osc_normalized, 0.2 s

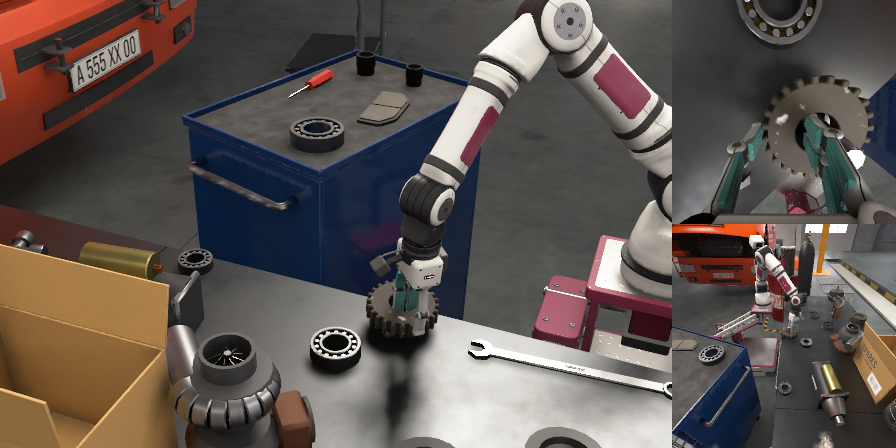R 588 -402 52, -7 -7 -100, -74 -66 10, 51. Camera 1701 -76 924, -79 -34 -51, -39 92 0

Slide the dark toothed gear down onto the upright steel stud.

[-0.005, -0.009, -0.063, -0.016, 0.017, 0.000, 0.31]
